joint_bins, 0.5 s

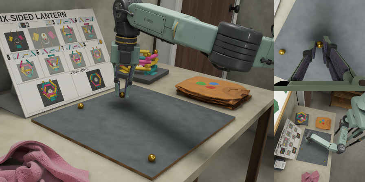R joints -72 99 84 105 80 93 33, 687 159 58, 0 0 -100, -92 -40 0, 15. Torso joints 599. Base. Camera 312 1091 415, 31 -89 -33, -93 -36 8

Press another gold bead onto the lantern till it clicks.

157 150 110 118 103 142 102 1 128 128 128 128
